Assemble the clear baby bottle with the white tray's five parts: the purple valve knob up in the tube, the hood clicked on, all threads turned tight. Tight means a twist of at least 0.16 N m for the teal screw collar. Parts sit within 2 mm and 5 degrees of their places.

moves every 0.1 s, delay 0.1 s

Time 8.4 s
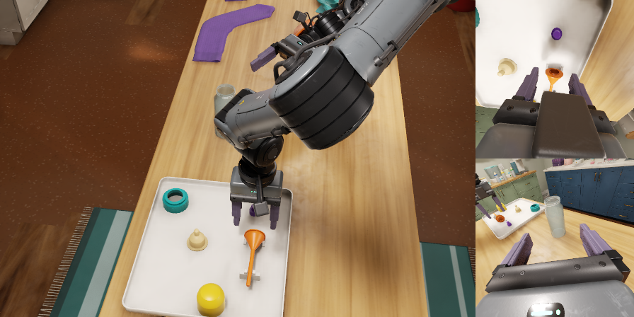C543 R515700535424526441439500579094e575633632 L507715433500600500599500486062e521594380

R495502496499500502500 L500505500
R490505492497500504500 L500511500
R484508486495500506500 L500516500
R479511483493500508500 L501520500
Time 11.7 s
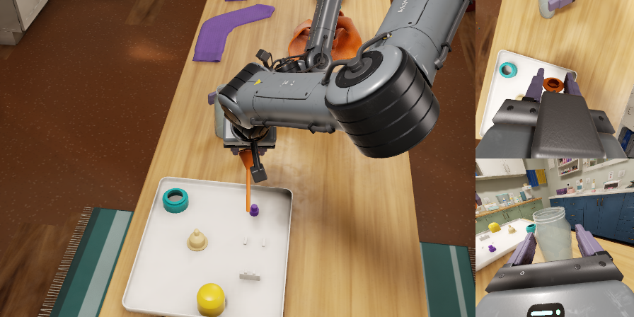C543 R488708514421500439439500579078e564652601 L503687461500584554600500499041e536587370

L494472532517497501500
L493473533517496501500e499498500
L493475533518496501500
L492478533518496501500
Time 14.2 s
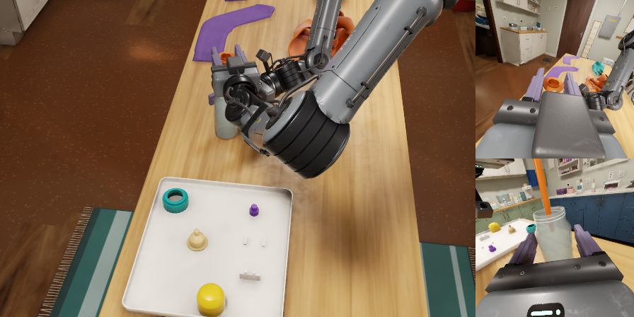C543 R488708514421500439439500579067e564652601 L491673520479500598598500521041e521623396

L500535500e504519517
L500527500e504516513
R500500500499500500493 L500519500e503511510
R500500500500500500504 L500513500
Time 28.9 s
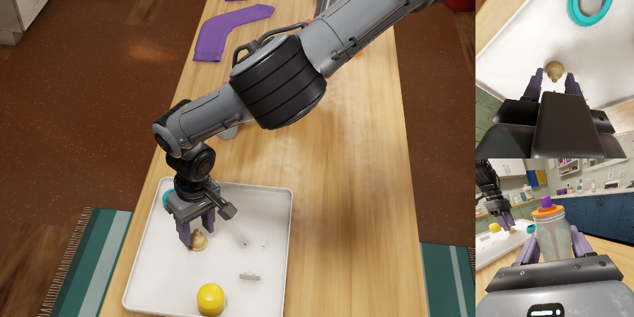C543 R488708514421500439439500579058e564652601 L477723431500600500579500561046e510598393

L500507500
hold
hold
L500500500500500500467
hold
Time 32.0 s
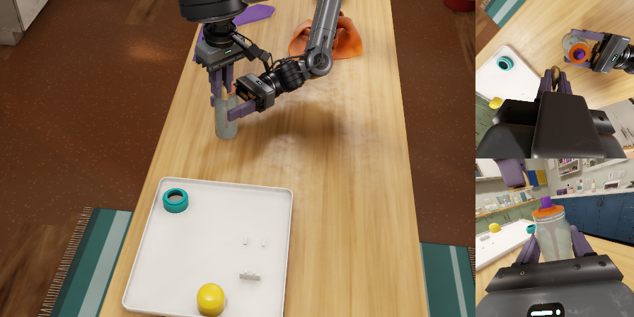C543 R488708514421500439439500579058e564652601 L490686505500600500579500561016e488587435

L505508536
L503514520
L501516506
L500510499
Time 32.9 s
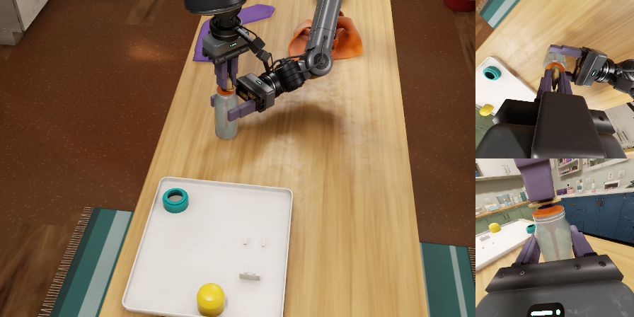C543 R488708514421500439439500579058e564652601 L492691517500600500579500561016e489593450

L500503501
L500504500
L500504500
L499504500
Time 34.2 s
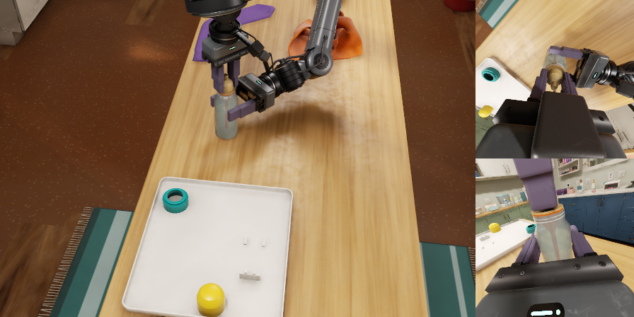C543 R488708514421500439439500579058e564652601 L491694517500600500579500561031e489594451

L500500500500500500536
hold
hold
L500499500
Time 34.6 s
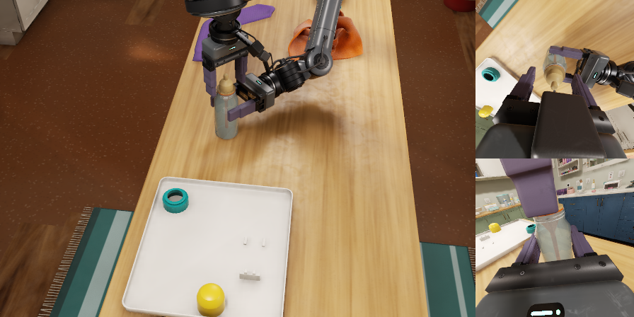C543 R488708514421500439439500579058e564652601 L491694517500600500579500561074e489594451

L500493500e499493499
L499484498500499500500e498488496
L497473495500496500500e497481492
L495468489500494500500e496470488
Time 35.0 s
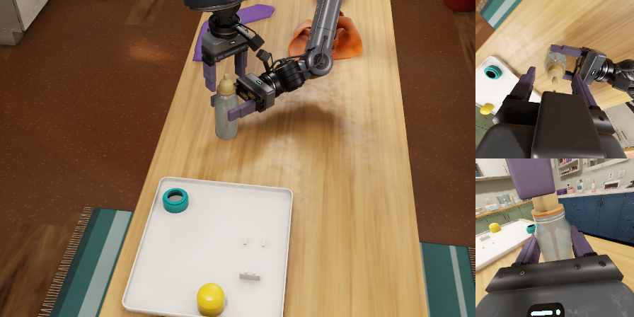C543 R488708514421500439439500579058e564651601 L491689516500600500578500562074e488591450

L489478475500491500500e498476475
L484494461500488500500e501489464
L482507455500486500500
L481515457500486500500
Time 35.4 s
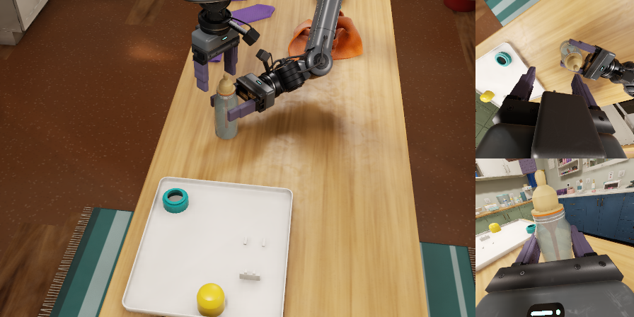C543 R488708514421500439439500579058e564652601 L485681504499600500568500574074e487582439

L483522460500486499500
L484527462500486500500
L484529462500486500500
L484529462500487500500
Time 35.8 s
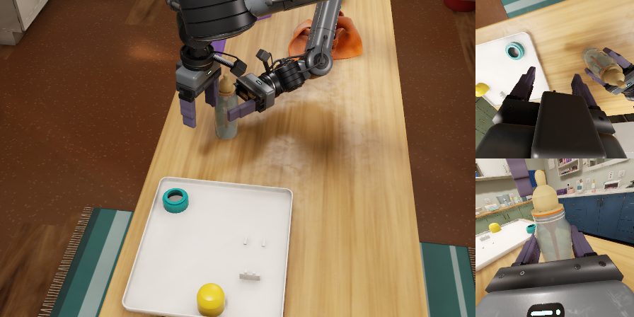C543 R488708514421500439439500579058e564652602 L478692486500600500550500587074e491587424

L484529463500487500500
L484529464500487500500
L485529466500488501500
L486529468500489501500
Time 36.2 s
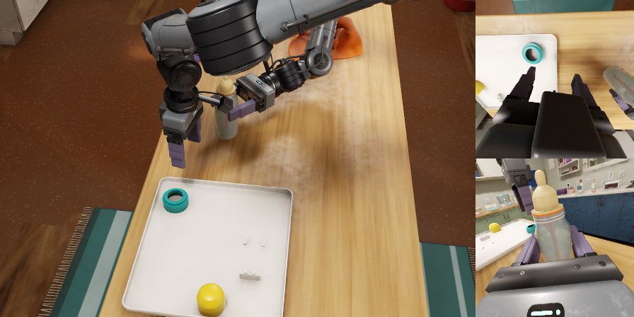C543 R488708514421500439439500579058e564652602 L470705470500600500531500595074e495594415

L489528474500492500500
L491526481500495500500
L494521487500497500500
L496515491500498500500
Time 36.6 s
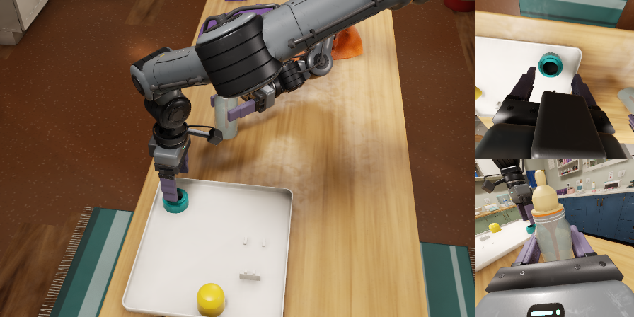C543 R488708514421500439439500579058e564652602 L465717459500600500521500598074e498601412

L498508496
hold
L500500500
Le499497501
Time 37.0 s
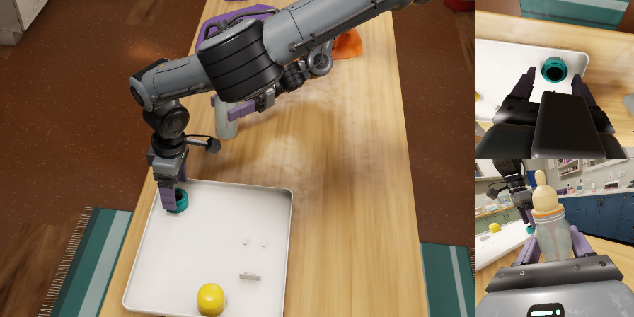C543 R488708514421500439439500579058e564652602 L465720457501600500519500598074e499603412

hold
hold
L500507500
L500514501
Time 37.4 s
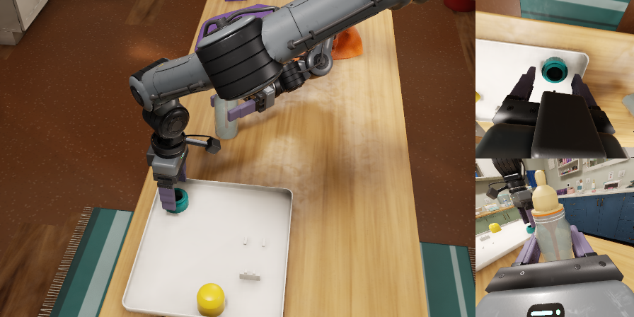C543 R488708514421500439439500579058e564652601 L464720457500600500520500598074e498602412

L500517501
L499515501
L500509500
hold
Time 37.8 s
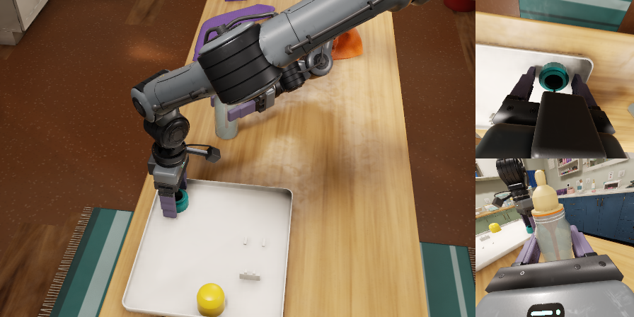C543 R488708514421500439439500579058e564652601 L464727458501600500520500598074e499607416

hold
hold
L500500500500500501477
hold
hold
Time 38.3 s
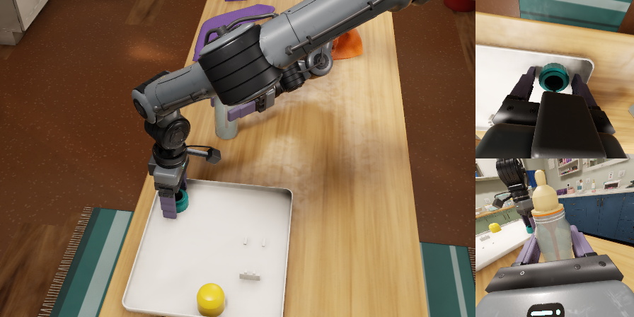C543 R488708514421500439439500579058e564652601 L464727458500600500520500598074e499607415

hold
hold
hold
L500499500
L500493501
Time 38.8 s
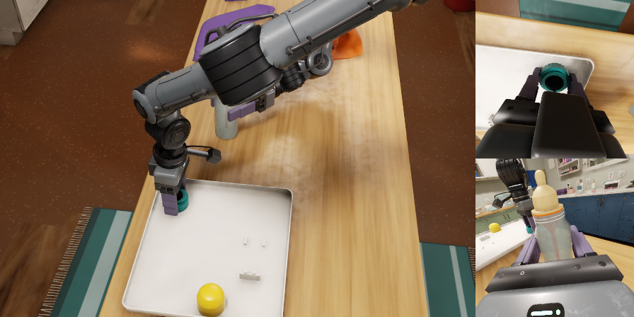C543 R488708514421500439439500579058e564652601 L464727458500600500520500598055e499607415

L500483502
L501471504e497481492
L503461509500501499500
L508460518500502499500
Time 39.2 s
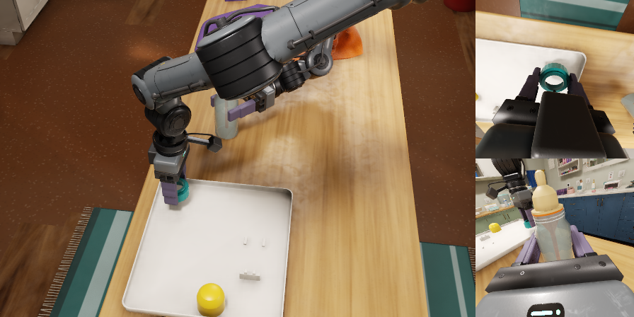C543 R488708514421500439439500579058e564652601 L465718459499600500520500598055e498602413

L512464527500502500500
L515467533500502500500
L516470537500503499500e490488515
L516472538e489488519
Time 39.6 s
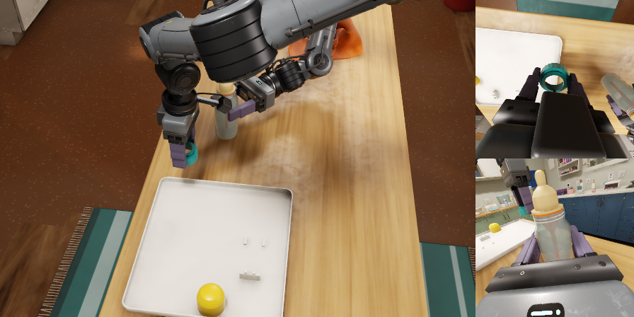C543 R488708514421500439439500579058e564652601 L471702471499600500523500597055e496595412

L517471538500502500500e489489522
L517471538500503500500
L517472538500503500500
L517473539500502499500
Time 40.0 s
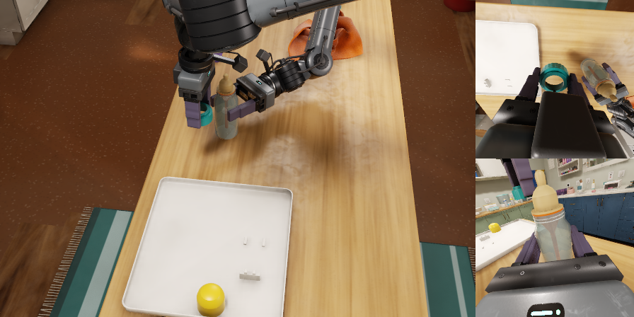C543 R488708514421500439439500579058e564652601 L478689488499600500527500596055e492590421

L517476539500502499500
L517482540500503500500e491485539
L518490541500503500500e492482543
Re497499499 L516500537500502500500
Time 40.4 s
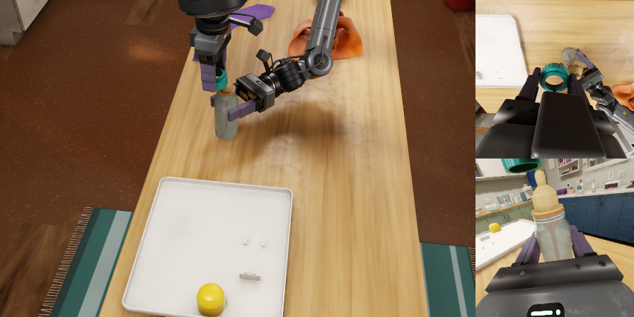C543 R488708514421500439439500579058e564652601 L486679506500600500531500595055e488585436

L514510531500502500500
L508520518500502500500
L503527506
L500524500501501500500
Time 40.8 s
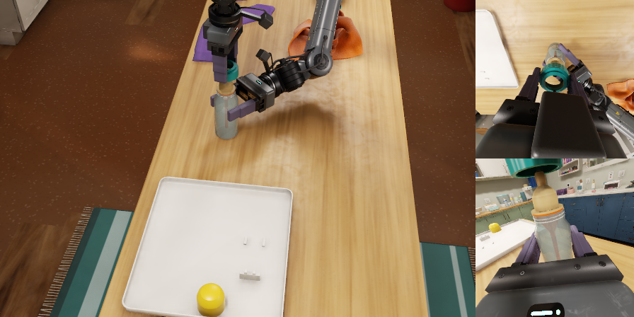C543 R488708514421500439439500579058e564651601 L492685517500600499533500594055e488586450

L500518499e502515498
L500510499e502512498
hold
hold
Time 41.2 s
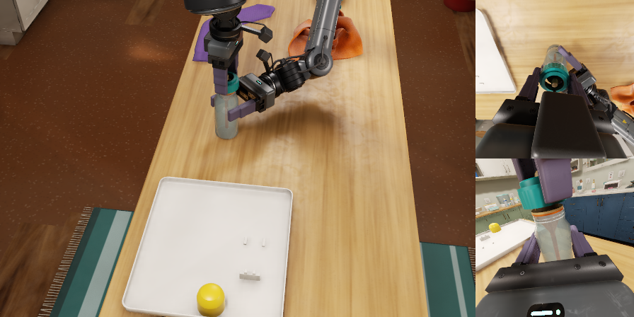C543 R488708514421500439439500579058e563651601 L492692517500600500534500594055e489593450

hold
L499501501
L498502501
L499503501
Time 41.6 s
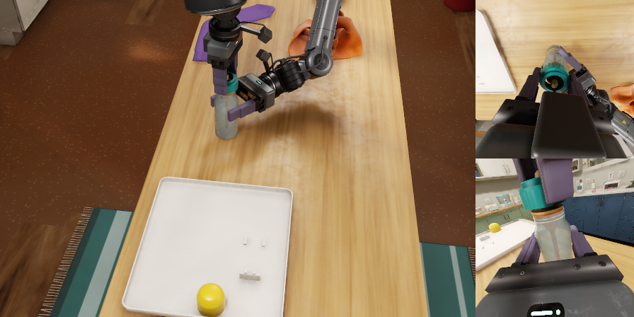C543 R488708514421500439439500579058e564651601 L491692517500600500534500594055e489593450

L500505500
L500507500
L500507500
L500506500
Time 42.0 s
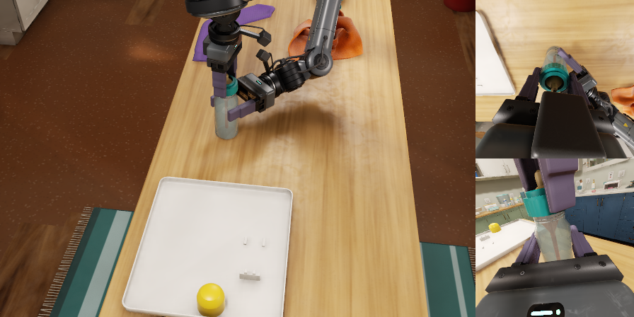C543 R488708514421500439439500579058e564651601 L491695517500600500534500594055e489594451

L500506500
hold
hold
L501502500500513500500
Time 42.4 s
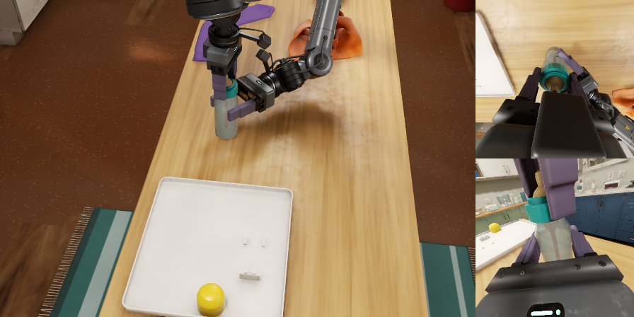C543 R488708514421500439439500579058e564651601 L491696517500600500534500594055e489595451

L501502500500528500500
L501502500500540500500e498488506
L500502500500548500500
L500502500500551500500
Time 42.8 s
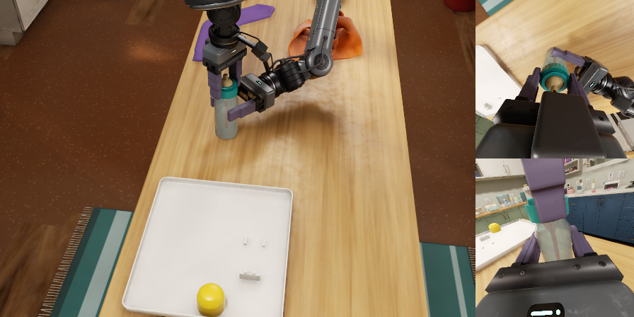C543 R488708514421500439439500579058e564651601 L491696517500600501573500568055e489592452

L500502500500552501500e498483510
L501502499499552501500
L500501499499552501500
L500501499500552501500e500484512
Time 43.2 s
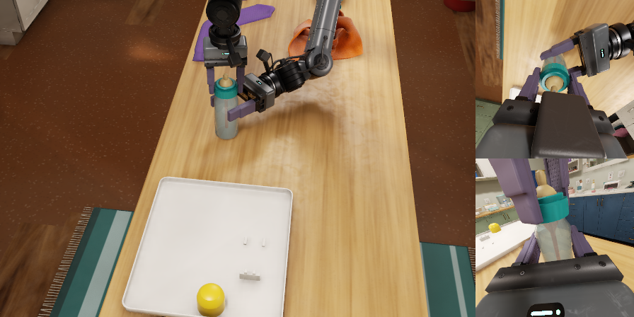C543 R488708514421500439439500579058e564652601 L491696517500600500600500497055e488585456

L499501499500552501500
L499501500500552501500e500494507
L500501500500552501500e500501502
L500501500500552501500e500500503
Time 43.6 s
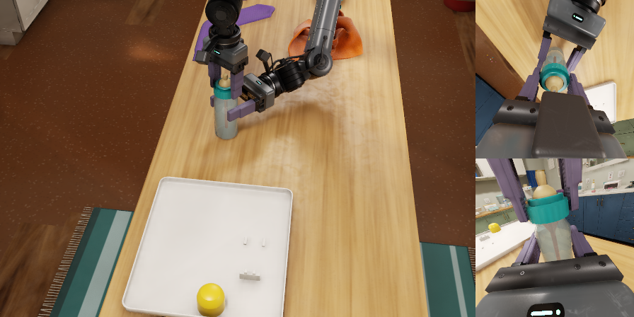C543 R488708514421500439439500579058e563652601 L492696517501600500567500426055e488580460

L499501499500551501500e500502500
L499501499500551501500e500503497
L499501499500552501500e500501500
L499501500500552500500e500502501
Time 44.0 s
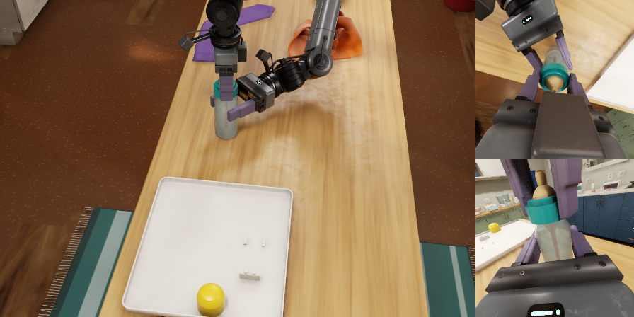C543 R488708514421500439439500579058e563652601 L492697517500600500494500400055e488580459

L499501500500552500500e500500502
L499501500500551501500e500500502
Re499500501 L500501500500551501500e500500500
Re499499499 L499500500500552500500e500498501
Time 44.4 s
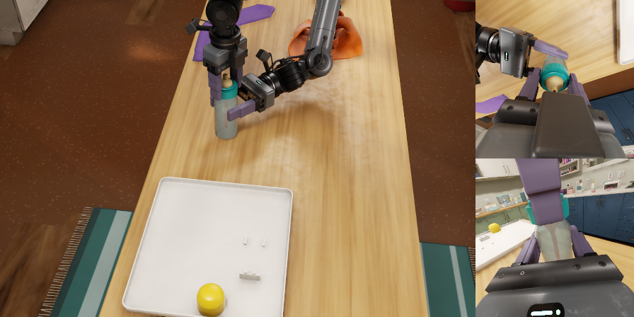C543 R488708514421500439439500579058e563652602 L492697517500600500425500434055e488580460

L499500500500552500500e500501501
L499500500500551501500e500500501
L500500500501551501500e500498500
L499500501500552500500e500503499
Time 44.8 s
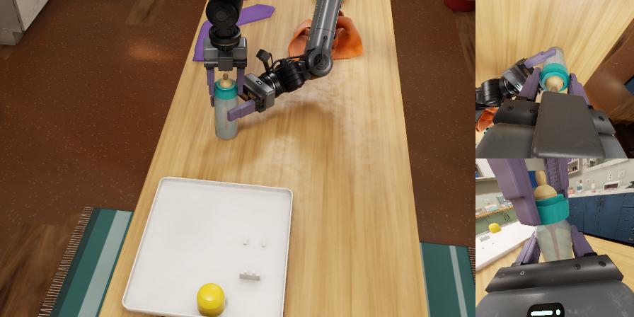C543 R488708514421499439439500579058e563652601 L491697517500600500400500508055e488580460

L499500501500552500500e500502501
L500500501501551500500e500499499
L500500500501550501500
L500500500500543501500
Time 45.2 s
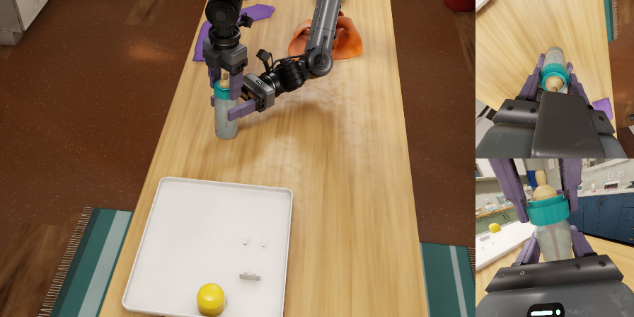C543 R488708514421500439439500579058e563651601 L491697517500600500435500576055e488580460

L500500501500533500500
L500500501500518500500
hold
L500499500500501500500
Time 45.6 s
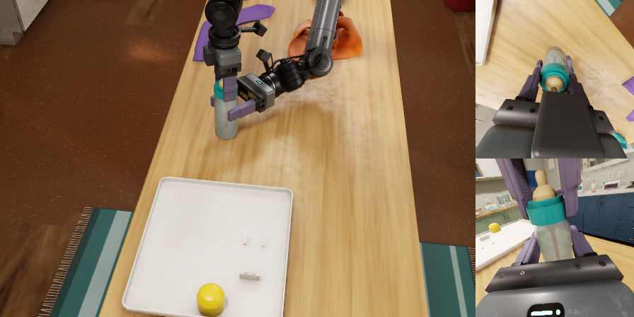C543 R488708514421500439439500579058e563651601 L491697517500600500471500596055e489576463

hold
hold
L500500500500500500515
hold
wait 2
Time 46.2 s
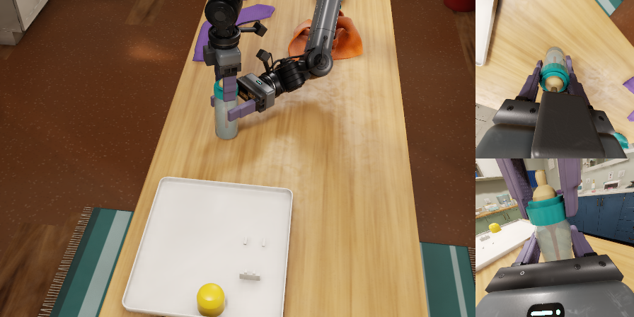C543 R488708514421500439439500579058e563651601 L491697517500600500471500596061e489576463

hold
L500500500
L500500500500498500500
L500500500500487500500
L500500500500473500500
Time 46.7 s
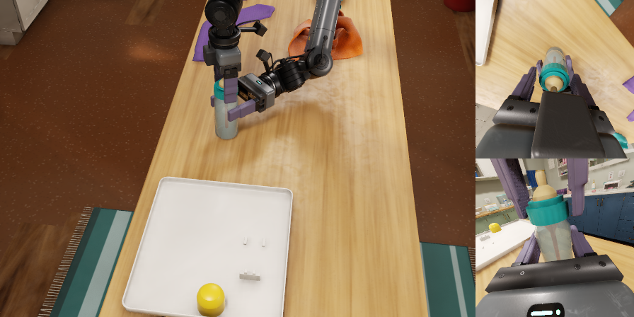C543 R488708514421500439439500579058e563651601 L491697517500600500470500595070e489576463

L500500500500461500500
L500500500500453501500
L500500500500450501500
L500500500500449500500
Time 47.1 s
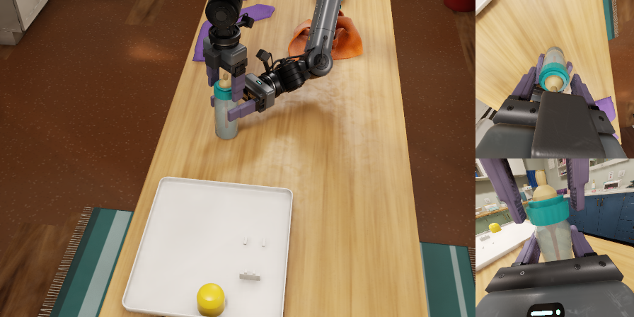C543 R488708514421500439439500579058e563651601 L491697517500600500424500565070e488581459

L500500500500448500500
L500501500500449500500
L500501500500449500500
L500500500500449500500
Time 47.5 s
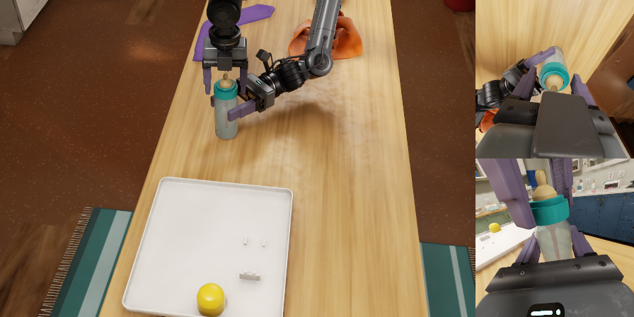C543 R488708514421500439439500579058e563651601 L491697517500600500400500492070e488589454

L500500500500449500500
L500500500500449500500
L500500500500449500500
L500500500500449500500e503512496
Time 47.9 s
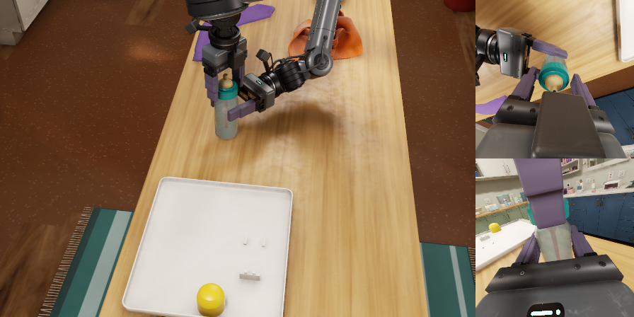C543 R488708514421500439439500579058e563651601 L491697517500600500436500423070e489596451

L500500500500449500500e500501500
L500500500500449500500
L500500500500448500500e500500501
L501501499500448500500e500499501
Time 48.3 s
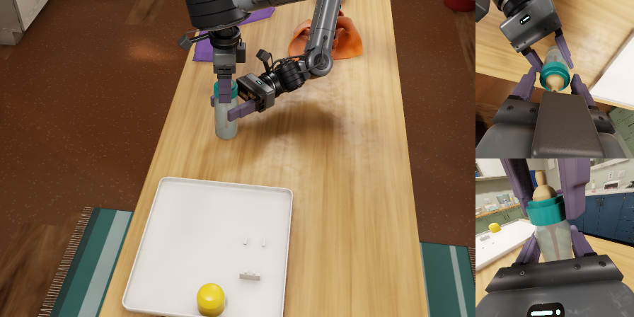C543 R488708514421500439439500579058e563651601 L491697517500600500509500400070e490600450

L500500500500449500500e499496502
L500500500500449500500
L500499501500449500500e500500501
L501500500500450499500e500499501
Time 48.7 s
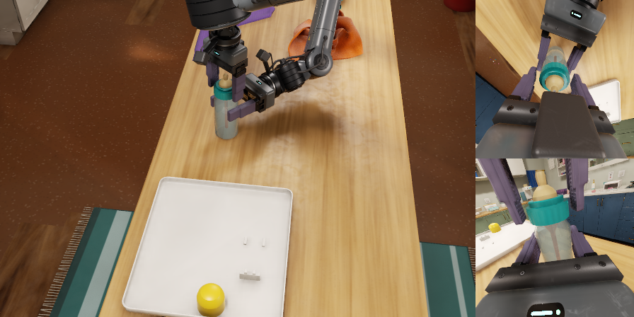C543 R488708514421500439439500579058e563651601 L491697517500600500578501437070e490599450

L500500500500458500500
L500501499500467500500e499497501
L500500500500482500500
L499499500500495500500
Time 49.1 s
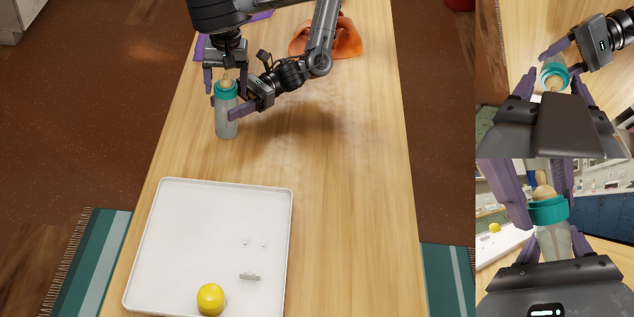C543 R488708514421500439439500579058e563651601 L492697517500600500600500497070e490599450

hold
L500500500
L500500500500500500481
hold
L500500500
hold
